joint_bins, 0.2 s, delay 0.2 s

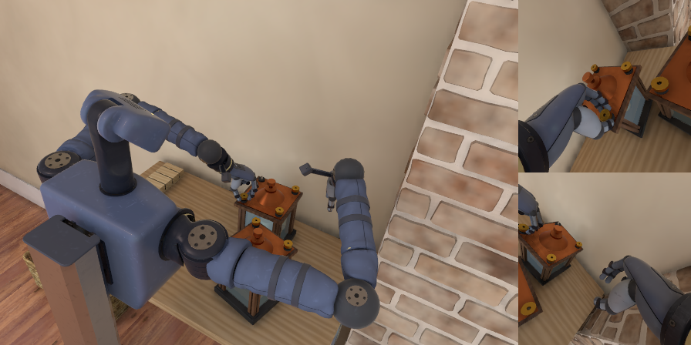R joints 104 86 -84 115 92 -68 11, 477 -365 1203, 5 2 -100, 94 34 6, 37, tips 15 21 125, 23 72 125, 6 73 125, -10 40 66, -21 39 59. L joints 95 18 -99 110 56 -60 66, 482 -77 1072, 3 -3 -100, -79 61 -4, 17, tips 16 -31 124, 23 -62 125, 7 -64 125, -10 -40 63, -21 -40 56. Torso joints 782. Base. Camera -450 -606 1994, 71 36 -61, 51 -86 7

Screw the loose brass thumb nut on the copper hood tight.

128 127 128 128 128 127 129 97 128 128 128 128 128 128 128 128 128 128 128 128 128 128 128 130 130 124 112 190 148 33 6 127 135 131 129 124 129 128 125 130 128 128 126 128 127 127 127 128 128 128
